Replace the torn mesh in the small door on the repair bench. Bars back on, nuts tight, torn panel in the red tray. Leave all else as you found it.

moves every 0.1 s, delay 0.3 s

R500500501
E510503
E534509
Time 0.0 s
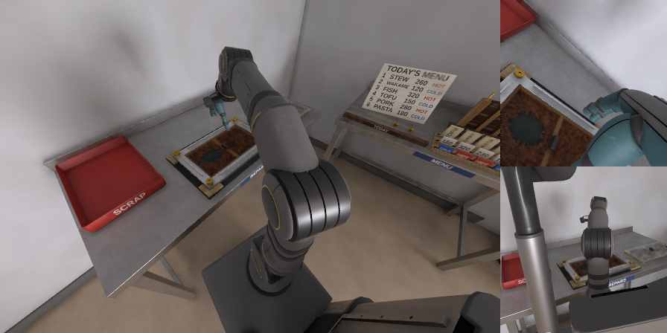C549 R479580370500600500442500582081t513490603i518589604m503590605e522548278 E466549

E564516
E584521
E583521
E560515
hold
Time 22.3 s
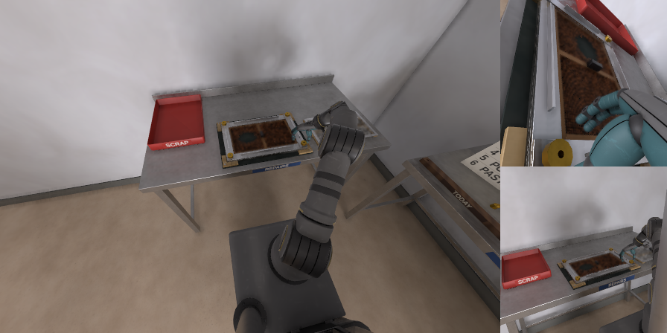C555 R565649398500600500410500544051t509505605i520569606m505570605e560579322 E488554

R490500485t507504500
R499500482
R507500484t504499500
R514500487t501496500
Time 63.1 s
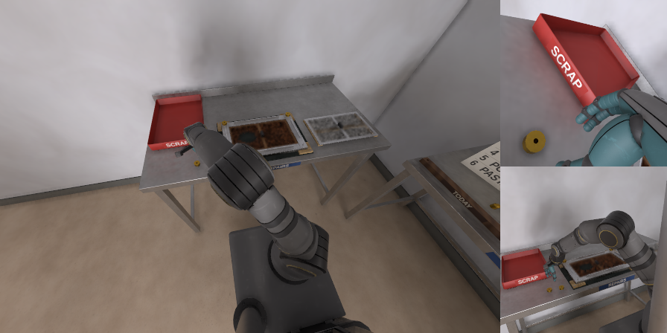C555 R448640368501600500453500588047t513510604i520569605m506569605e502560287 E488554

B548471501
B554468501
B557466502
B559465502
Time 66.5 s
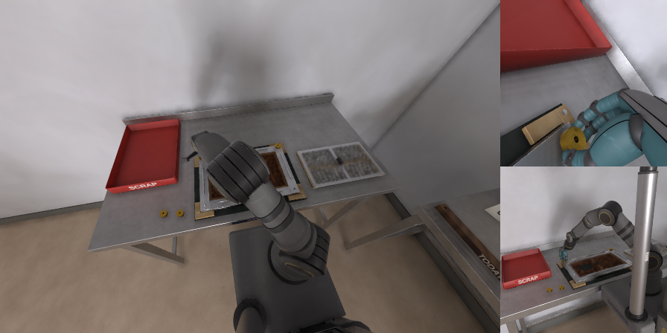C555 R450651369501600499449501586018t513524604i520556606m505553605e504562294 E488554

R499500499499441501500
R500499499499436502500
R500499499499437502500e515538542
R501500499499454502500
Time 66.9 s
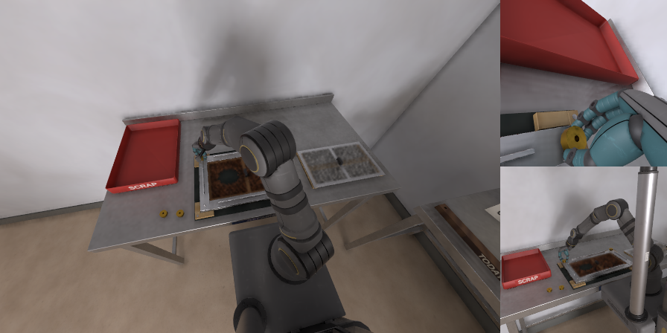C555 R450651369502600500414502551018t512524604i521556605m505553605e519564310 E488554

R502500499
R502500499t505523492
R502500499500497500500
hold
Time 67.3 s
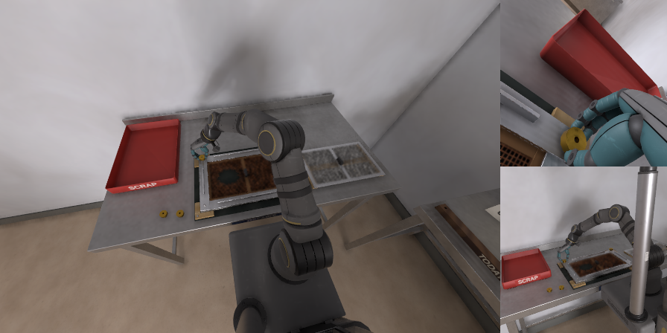C555 R450650369501600500400501491018t511524604i521555605m505553605e523574320 E488554

hold
hold
R499500501t503512497i499493498m500494498
R496500503t499500500i500499500m500499500
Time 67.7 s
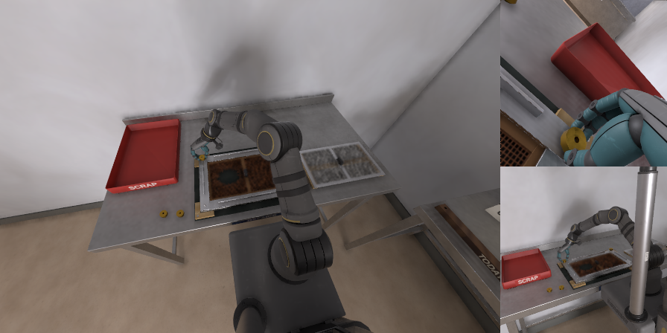C555 R450650369500600500401500486018t511524604i521555605m505553605e523574321 E488554

R489500507t500499500i500501500m500501500
R482500509t500499500i500502500m500502500
R476500507t500500499i500503500m500504500
R474499501t500501499i500504500m500504500
R476499492t501497499i500508500m500510500
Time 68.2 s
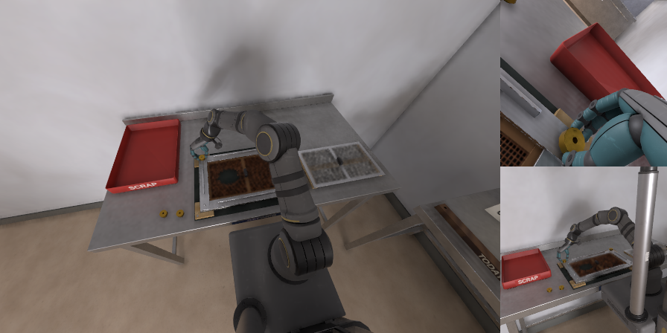C555 R448650370501600499401500486023t511519605i521555605m505553605e520577322 E488554

R481499486t503492500i499513500m500514500
R490499483t505491500i499510500
R500499482t506490500
R509499485t508491500
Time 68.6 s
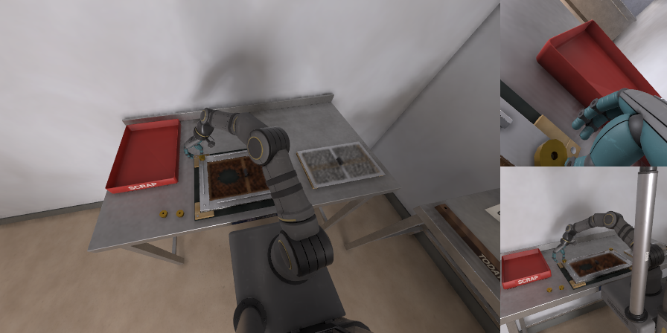C555 R440650370501600499401500486033t509516604i521561605m506560605e515580322 E488554

R517499489t509490500
R521500499t508488501
R522500507
R516500514t499489500
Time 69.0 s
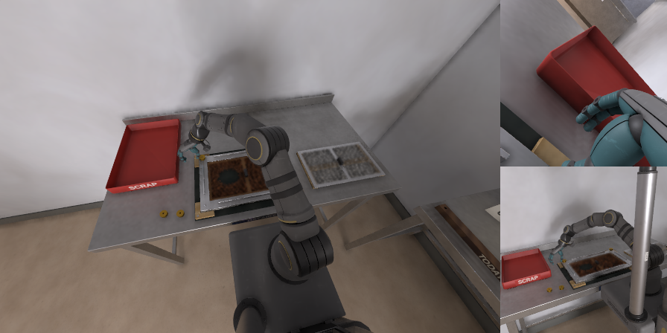C555 R439650365500600500401500485043t511514603i520569605m506570605e518576320 E488554

R509500518t496493500
R499500517t495501500
R492500515t495506500
R486499509t497507500
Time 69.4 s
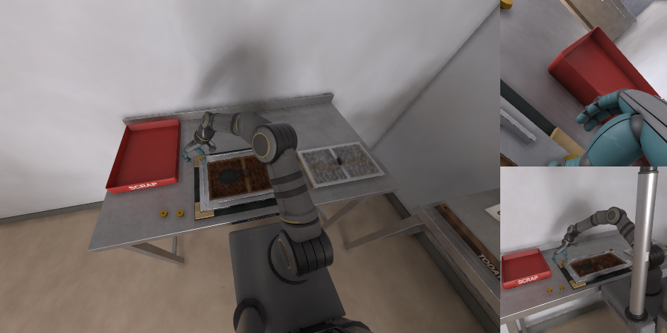C555 R445650367500600500401500486055t518503604i520569605m506570605e520575321 E488554

R482499503t497508500
R483499494t499508500
R485499487t501509500
R493499483t503510500
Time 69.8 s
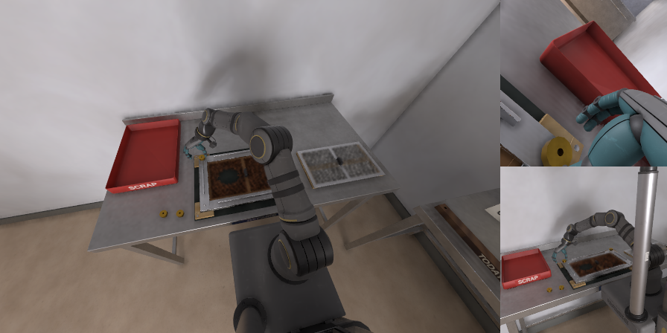C555 R442650371501600499401501486054t512503604i520569605m506570605e516580322 E488554

R500499481t505508501
R509499483t507504501
R516499488t507500501
R520499497t506496501
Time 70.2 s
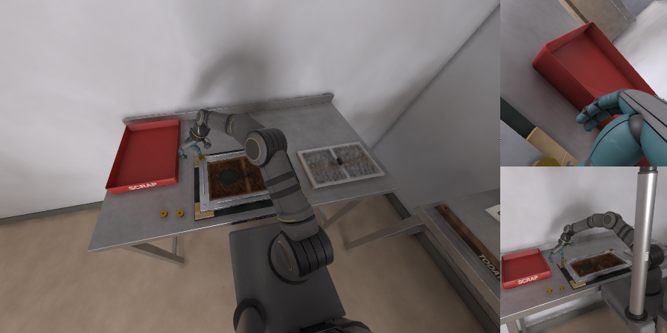C555 R438650368501600500401501486045t508512604i520569605m506570605e516579321 E488554

R520500505t504493501
R517500512t502490500
R511501518t498488500
R503501520t494486500
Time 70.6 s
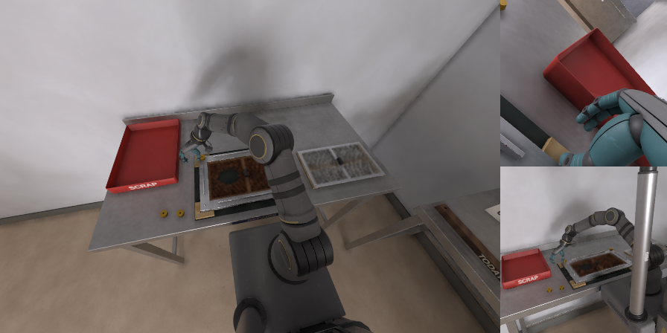C555 R442650365500600500401500486038t516519604i520569605m506570605e519574320 E488554

R495500519t492488500
R487500514t487493500
R482500505t487501500
R481499496t488505500
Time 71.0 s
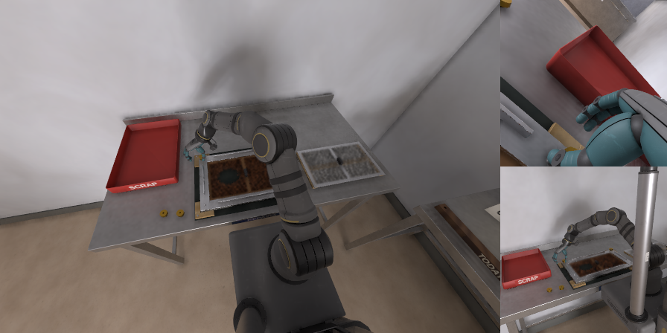C555 R444650369501600499401500486052t525506604i520569605m506570605e519577322 E488554

R484499489t493507500
R492499484t498509500
R499499482t502509500
R508499483t506509501
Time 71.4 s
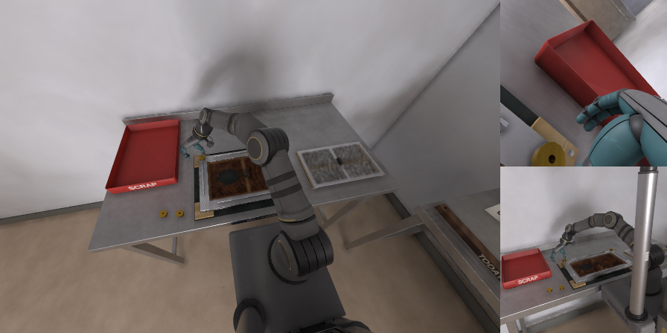C555 R440650371501600500401501486057t507501604i520569605m506570605e515580322 E488554

R514499487t510505501
R520499494t513501502
R522500502t513495501
R519501511t510489502
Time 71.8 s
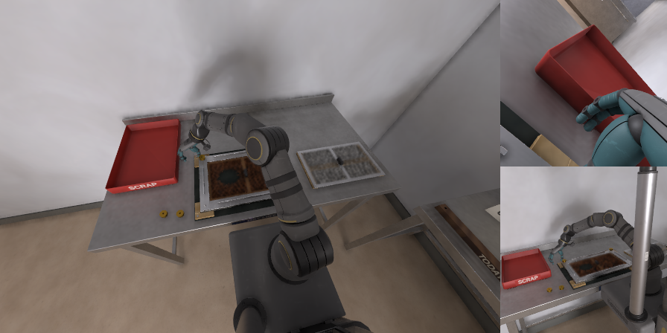C555 R439650366500600500401500485043t502515603i520569605m506570605e517576320 E488554

R513501517t505483502
R505501520t499480502
R497501519t495480501
R489501515t488484500
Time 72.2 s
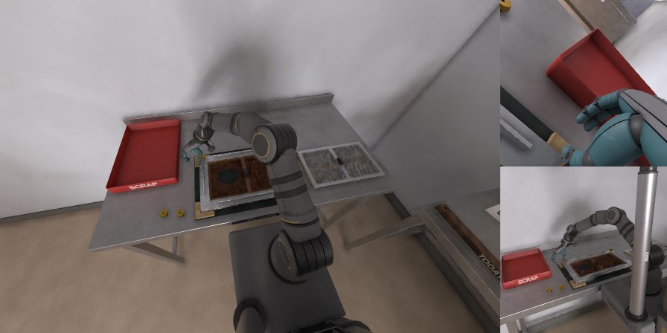C555 R444649366500600499401500485034t521523603i520569605m506570605e520575321 E488554

R483501508t486493499
R482500498t487501500
R484499490t489506500
R490499484t493510500
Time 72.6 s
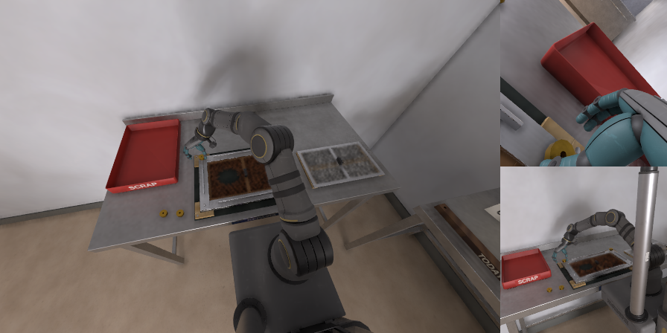C555 R443650371501600499401501486060t522497604i520569605m506570605e517580322 E488554

R497499481t499511500
R506499482t505511500
R513499486t510508501
R519499492t515505502
